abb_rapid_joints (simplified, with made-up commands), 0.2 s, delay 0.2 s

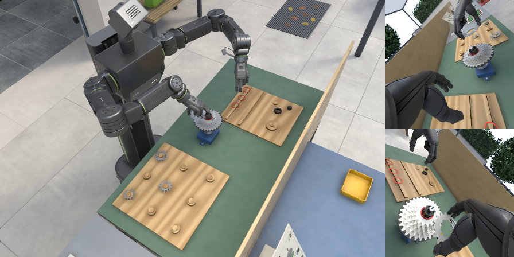R joints 110 25 -97 123 -112 69 -105, 431 37 213, 3 0 -100, 86 50 3, 65, tips 13 0 105, 20 77 105, 5 77 105, -8 35 51, -18 34 46. L joints 96 82 -84 115 105 -64 -16, 454 297 213, 0 0 -100, -67 74 0, 50, tips 13 -8 105, 20 -70 106, 5 -71 106, -8 -33 56, -17 -33 50. Torso joints 715. Base. Camera 1067 -626 1259, -45 44 -78, 74 67 -4
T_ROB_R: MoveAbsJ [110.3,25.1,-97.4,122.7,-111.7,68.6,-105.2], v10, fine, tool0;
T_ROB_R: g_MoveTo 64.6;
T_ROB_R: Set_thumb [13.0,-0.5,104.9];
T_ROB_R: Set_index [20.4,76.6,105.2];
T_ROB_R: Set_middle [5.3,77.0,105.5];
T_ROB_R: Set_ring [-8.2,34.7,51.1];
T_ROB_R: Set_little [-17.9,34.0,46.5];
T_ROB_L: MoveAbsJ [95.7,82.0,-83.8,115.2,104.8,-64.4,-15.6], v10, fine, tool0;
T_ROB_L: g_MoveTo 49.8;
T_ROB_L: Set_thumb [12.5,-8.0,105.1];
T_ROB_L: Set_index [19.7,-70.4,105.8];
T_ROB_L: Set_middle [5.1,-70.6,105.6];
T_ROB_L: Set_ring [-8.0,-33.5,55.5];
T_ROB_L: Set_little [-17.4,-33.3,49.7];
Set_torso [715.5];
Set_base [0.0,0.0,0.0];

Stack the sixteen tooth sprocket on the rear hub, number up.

T_ROB_R: MoveAbsJ [107.8,14.1,-98.5,113.5,-114.8,67.5,-102.3], v300, fine, tool0;
T_ROB_R: g_MoveTo 49.8;
T_ROB_R: Set_thumb [13.1,4.1,105.4];
T_ROB_R: Set_index [20.1,74.3,106.3];
T_ROB_R: Set_middle [5.3,74.5,105.4];
T_ROB_R: Set_ring [-8.3,34.8,50.9];
T_ROB_R: Set_little [-17.7,34.1,46.5];
T_ROB_L: MoveAbsJ [95.5,82.0,-83.9,115.4,104.7,-64.1,-15.6], v10, fine, tool0;
T_ROB_L: g_MoveTo 50.4;
T_ROB_L: Set_thumb [12.6,-8.1,105.1];
T_ROB_L: Set_index [19.7,-70.6,105.8];
T_ROB_L: Set_middle [5.0,-70.7,105.6];
T_ROB_L: Set_ring [-8.0,-33.5,55.7];
T_ROB_L: Set_little [-17.2,-33.3,49.7];
Set_torso [717.0];
